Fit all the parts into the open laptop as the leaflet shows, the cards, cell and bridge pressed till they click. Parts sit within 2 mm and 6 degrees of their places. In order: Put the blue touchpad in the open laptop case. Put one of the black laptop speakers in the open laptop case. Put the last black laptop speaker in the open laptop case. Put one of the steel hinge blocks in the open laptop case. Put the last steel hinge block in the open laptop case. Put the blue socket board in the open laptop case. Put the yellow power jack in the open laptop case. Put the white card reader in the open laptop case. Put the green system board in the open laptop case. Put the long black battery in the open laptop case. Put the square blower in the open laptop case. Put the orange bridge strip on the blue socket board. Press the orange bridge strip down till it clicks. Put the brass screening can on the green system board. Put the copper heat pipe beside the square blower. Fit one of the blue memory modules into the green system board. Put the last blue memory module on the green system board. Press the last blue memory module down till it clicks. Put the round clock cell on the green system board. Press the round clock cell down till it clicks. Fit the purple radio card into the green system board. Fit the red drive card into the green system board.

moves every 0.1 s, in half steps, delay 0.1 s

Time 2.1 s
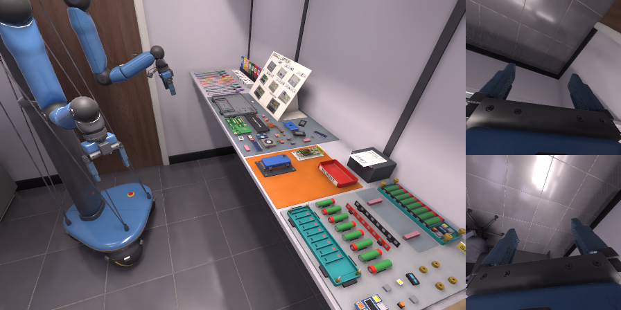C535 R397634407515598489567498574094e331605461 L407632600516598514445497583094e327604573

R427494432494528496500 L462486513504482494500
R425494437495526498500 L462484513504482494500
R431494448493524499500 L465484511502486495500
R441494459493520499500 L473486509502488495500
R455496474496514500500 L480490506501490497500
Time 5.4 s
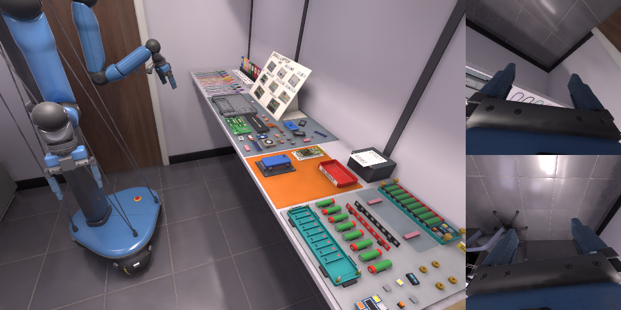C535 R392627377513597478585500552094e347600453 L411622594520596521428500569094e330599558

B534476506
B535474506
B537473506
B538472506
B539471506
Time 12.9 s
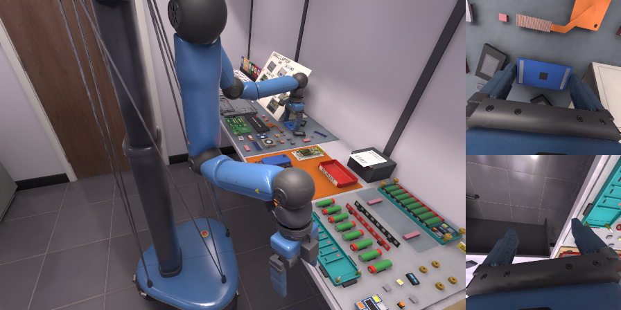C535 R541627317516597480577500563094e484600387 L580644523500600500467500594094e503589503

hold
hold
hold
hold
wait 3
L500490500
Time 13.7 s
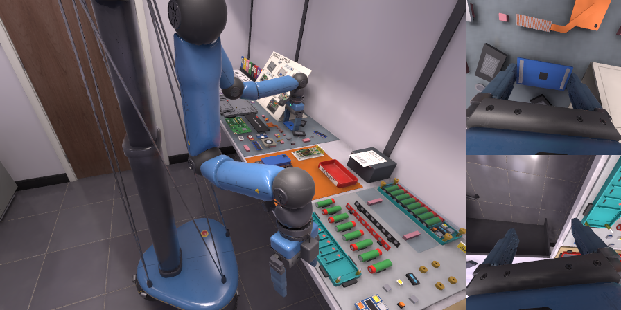C535 R541627317516597480577500563094e484600387 L580644523500600500467500594089e503589503

L497480499
L487472496
L473470491
L459480490
L450492494
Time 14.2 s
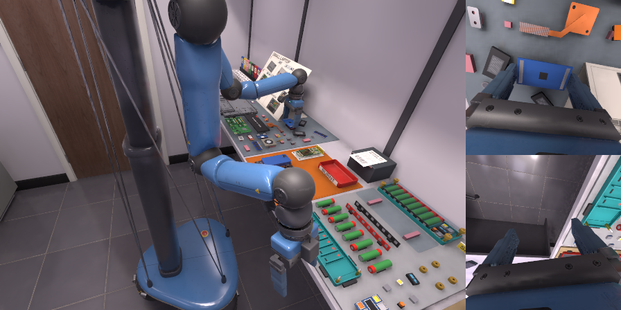C535 R541627317516597480577500563094e484600387 L577638522500600500467500594089e500590502

L446498509500500500500
L447500525
L440500540
L431500553
L424500562
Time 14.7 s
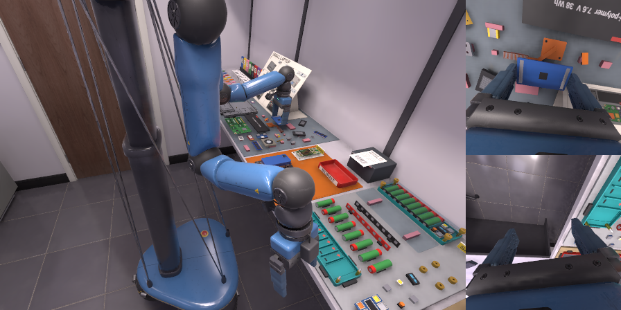C535 R541627317516597480577500563094e484600386 L562637526500600500467500594089e488595501

L419500562
L419500562
L420500563
L420500563
L420500563
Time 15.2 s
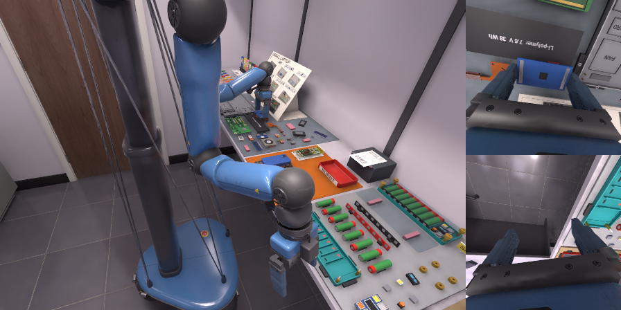C535 R541627317516597480577500563094e484600386 L538637545500600500467501594089e473598501

L420500563
L421500565
L418500564
L418500564
L420500563
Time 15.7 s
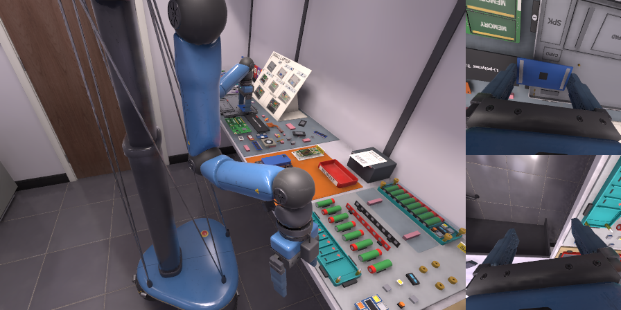C535 R541627317516597480577500563094e484600386 L515637562501600499467501594089e468599501

L423500564
L425500561
L433502554
L449510544
L464516530
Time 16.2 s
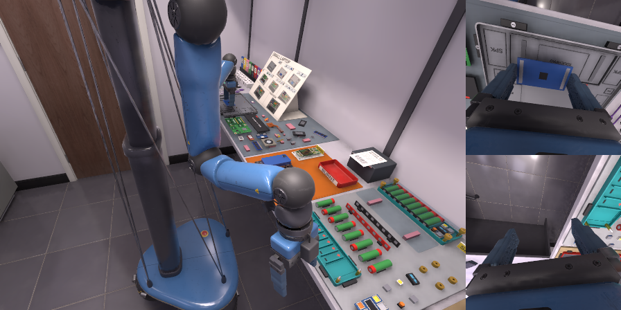C535 R541627317516597480577500563094e484600386 L496638577501600499467501594089e467598506

L480516517
L493512508
L498506501
L500502500
hold
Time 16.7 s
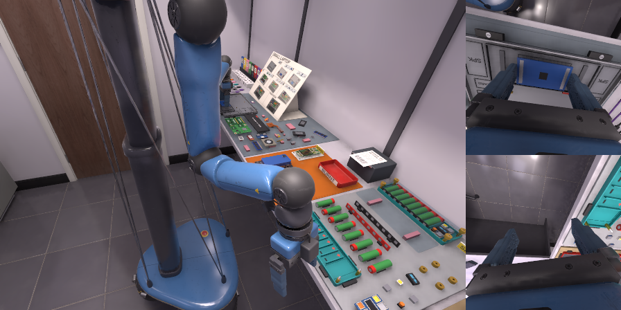C535 R541627317516597480577500563094e484600386 L491641581500600500467500594089e466598507

hold
L500500500
L500504500
L500506500
L500508500
L500506500
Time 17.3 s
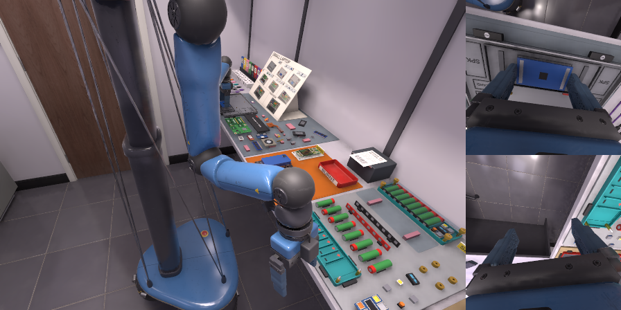C535 R541627317516597480577500563094e484600387 L491642582500600500467500594089e466598507

L500504500
L500504500
hold
hold
hold
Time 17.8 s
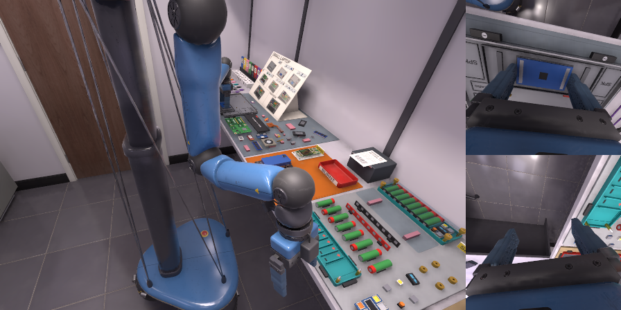C535 R541627317516597480577500563094e484600387 L491644582500600500467500594089e466598507

L502500499
L501500497
hold
L500500500
hold
hold
L500500500500500500504
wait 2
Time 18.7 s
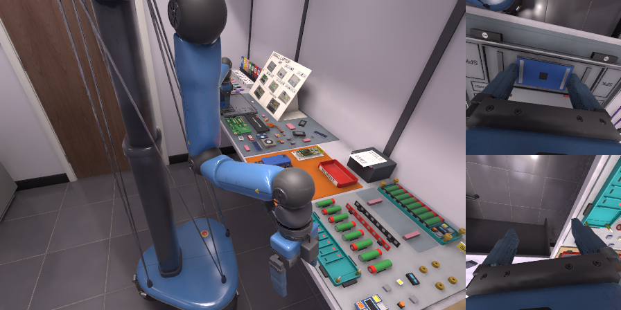C535 R541627317516597480577500563094e484600387 L491644581500600500467500594089e466598507

hold
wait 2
L500488500
L503478496
L511472490500502500500
L523470479500504500460
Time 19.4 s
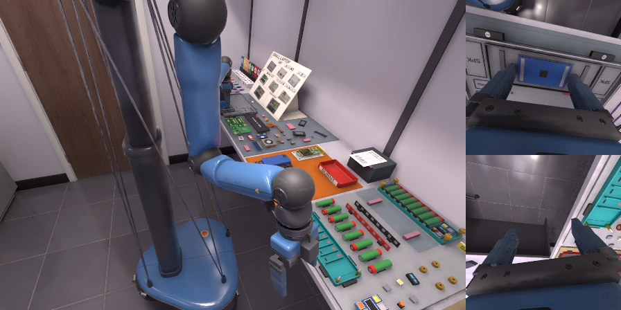C535 R541627317516597480577500563094e484600387 L492642581500600500467500594093e466598507

L541478466500506500460
L557492453500506500460
L569498442500508500500
L577500436499510498460
L580500432499510498470
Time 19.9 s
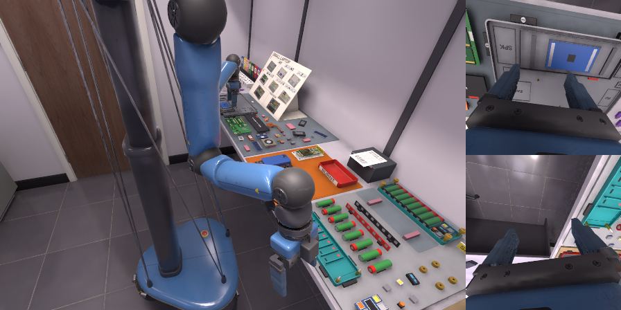C535 R541627317516597480577500563094e484600387 L504637571500600501473499596072e467599503

L582500431499510498500
L582500431499510498500
L582500431499510498500
L583500430499510498500
L583500430499510498500
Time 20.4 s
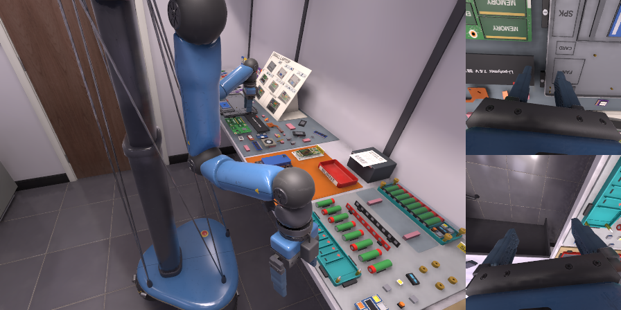C535 R541627317516597480577500563094e484600387 L527637551500600501482499598042e469599499

L582500431500510500500
L583498433498510501500
L583498433497510499500
L583500430499510498500
L583500430499510498500
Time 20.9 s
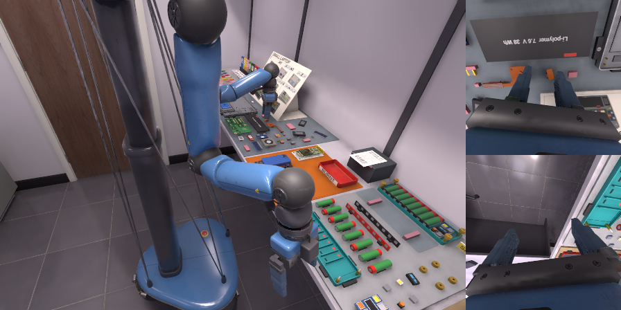C535 R541627317516597480577500563094e484600387 L549637532500600500492500600042e479597500

L583498433499510498500
L583498433499510498500
L582500431499510498500
L577500436499510498500
L569498442500508500500
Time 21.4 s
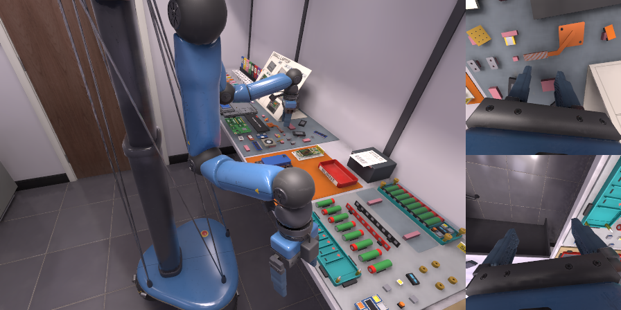C535 R541627317516597480577500563094e484600387 L572637513500600500501500600042e495593498

L555498454500506500500
L539500467499506498500
L520506483
L508508494
hold
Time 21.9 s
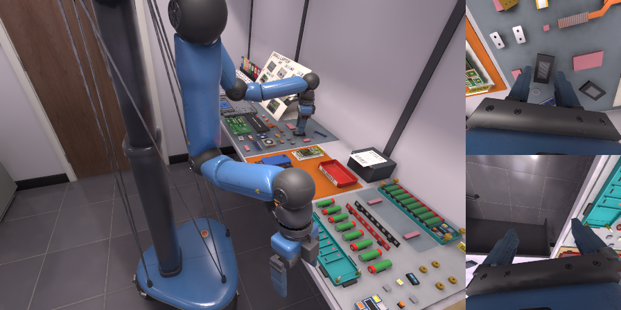C535 R541627317516597480577500563094e484600387 L586638502500600501507499600042e506587495

hold
hold
L500500500
hold
L498504501
L498508501
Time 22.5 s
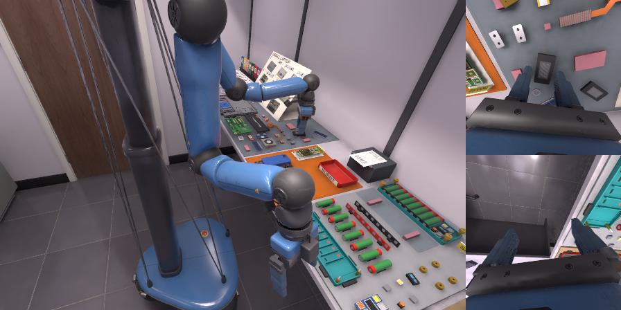C535 R541627317516597480577500563094e484600387 L586639502501600500507500600042e507587495

L498512501
L499514503
L501512502
L500506500
L500504500
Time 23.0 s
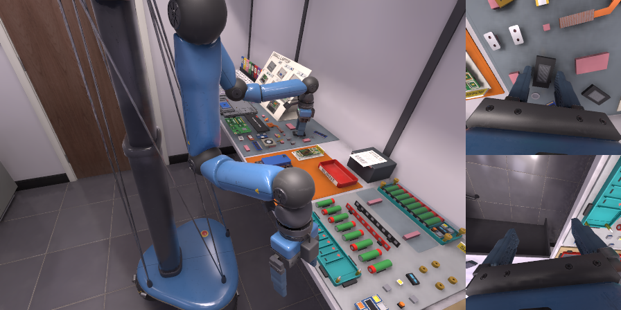C535 R541627317516597480577500563094e484600387 L586642502500600500507500600042e506588496

L500506500
hold
L500502500
L500502500500500500487
hold
